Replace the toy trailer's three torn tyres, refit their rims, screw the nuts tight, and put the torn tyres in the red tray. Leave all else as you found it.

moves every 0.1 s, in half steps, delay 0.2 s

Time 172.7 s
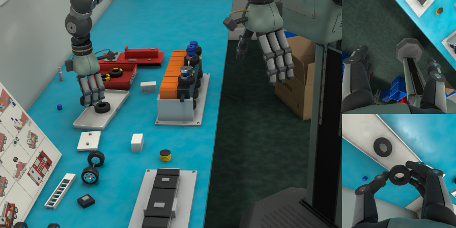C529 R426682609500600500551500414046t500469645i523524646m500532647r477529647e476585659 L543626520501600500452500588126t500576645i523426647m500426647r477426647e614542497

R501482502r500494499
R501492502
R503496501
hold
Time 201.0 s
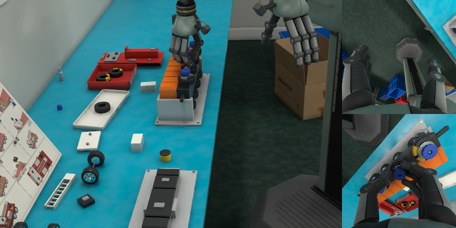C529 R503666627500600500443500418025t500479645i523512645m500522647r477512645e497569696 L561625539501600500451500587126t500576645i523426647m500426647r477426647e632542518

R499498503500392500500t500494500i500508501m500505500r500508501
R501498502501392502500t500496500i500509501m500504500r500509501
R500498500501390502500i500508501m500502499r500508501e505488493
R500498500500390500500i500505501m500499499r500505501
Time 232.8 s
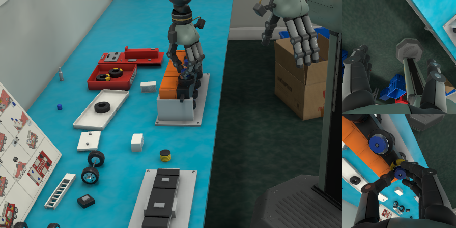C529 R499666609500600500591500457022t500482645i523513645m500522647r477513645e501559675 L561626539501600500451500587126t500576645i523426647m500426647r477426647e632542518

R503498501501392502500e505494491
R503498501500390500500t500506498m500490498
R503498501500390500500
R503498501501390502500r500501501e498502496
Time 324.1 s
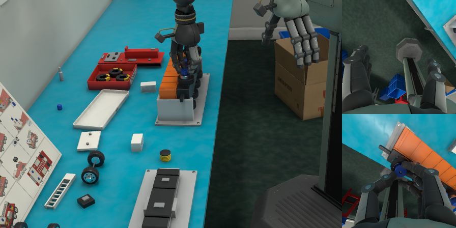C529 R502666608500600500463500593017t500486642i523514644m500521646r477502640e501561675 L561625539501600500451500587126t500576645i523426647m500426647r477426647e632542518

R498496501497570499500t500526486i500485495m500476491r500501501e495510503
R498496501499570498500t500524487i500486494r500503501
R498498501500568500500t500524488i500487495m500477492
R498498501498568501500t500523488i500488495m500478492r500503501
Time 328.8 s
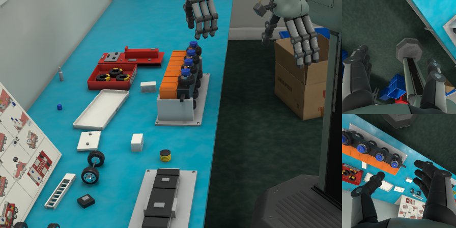C529 R511634607500600500541500409070t500457645i523542647m500544647r477542647e511544680 L561626539501600500451500587126t500576645i523426647m500426647r477426647e632542518

hold
hold
hold
hold
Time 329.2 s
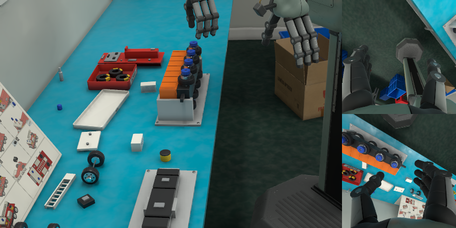C529 R511634607500600500541500409070t500456645i523543647m500543647r477542647e511544680 L561625539501600500451500587126t500576645i523426647m500426647r477426647e632542518

hold
hold
hold
hold
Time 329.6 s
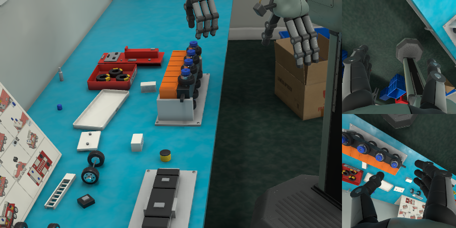C529 R511634607500600500541500409070t500456645i523543647m500543647r477542647e511544680 L561625539501600500451500587126t500576645i523426647m500426647r477426647e632542518

done
